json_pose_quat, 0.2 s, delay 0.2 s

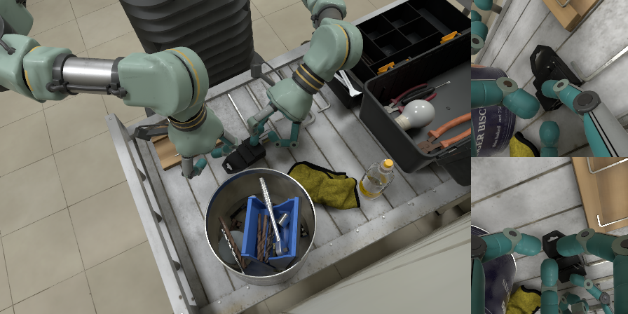R 555 -136 74, 0 0 -100, -62 78 0, 18, tips 0 -18 133, 15 8 132, -14 8 132. L 550 -28 36, 10 -78 -62, -92 16 -35, 10, tips 0 -1 146, 16 -10 109, -16 -9 108. Base. Camera 858 -147 643, -43 9 -90, 44 89 -12
{"right": {"position": [0.555, -0.136, 0.074], "rotation": [0.002, 0.329, -0.944, -0.002], "gripper": 0.018, "thumb": [0.000, -0.018, 0.133], "index": [0.015, 0.008, 0.132], "middle": [-0.014, 0.008, 0.132]}, "left": {"position": [0.550, -0.028, 0.036], "rotation": [0.209, 0.522, -0.732, 0.385], "gripper": 0.010, "thumb": [0.000, -0.001, 0.146], "index": [0.016, -0.010, 0.109], "middle": [-0.016, -0.009, 0.108]}, "base": [0.000, 0.000, 0.000]}

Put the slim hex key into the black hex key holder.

{"right": {"position": [0.538, -0.130, 0.071], "rotation": [0.002, 0.460, -0.888, -0.002], "gripper": 0.019, "thumb": [0.000, -0.017, 0.133], "index": [0.016, 0.009, 0.133], "middle": [-0.015, 0.009, 0.132]}, "left": {"position": [0.548, -0.028, 0.023], "rotation": [0.210, 0.526, -0.734, 0.376], "gripper": 0.021, "thumb": [0.000, 0.018, 0.154], "index": [0.016, -0.010, 0.108], "middle": [-0.016, -0.010, 0.108]}}
